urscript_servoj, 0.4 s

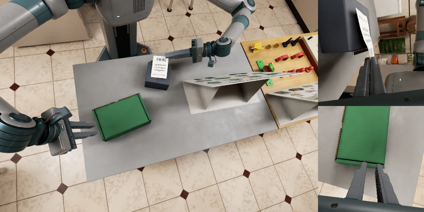R joints 98 62 -83 91 115 -89 -55, 607 -358 146, 3 42 -91, 100 -4 1, 20. L joints 64 58 -68 123 139 -57 22, 399 80 103, -37 -87 -34, -13 -31 94, 0. Torso joints 546. Base. Camera 758 -247 769, -20 25 -95, 43 89 14
servoj([1.7189, 1.0806, -1.4556, 1.5923, 2.0076, -1.5584, -0.9678]) # right
rq_move(215) # right
servoj([1.1150, 1.0041, -1.1919, 2.1456, 2.4230, -0.9883, 0.3921]) # left
rq_move(255) # left
set_torso([0.546])
set_base([0.000, 0.000, 0.0000])

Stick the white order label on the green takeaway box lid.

servoj([1.7172, 1.0815, -1.4561, 1.5935, 2.0067, -1.5561, -0.9685]) # right
servoj([1.1325, 0.9916, -1.1420, 2.1171, 2.5492, -0.9898, 0.3776]) # left
set_torso([0.547])
set_base([0.000, 0.000, 0.0003])
